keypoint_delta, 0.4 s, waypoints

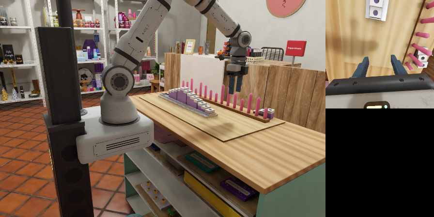R 334 241 1018, 0 100 0, 71 0 71, 56. Base. Camera 409, 0 31 95, 100 -1 0

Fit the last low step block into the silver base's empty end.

R640490541 B500500500
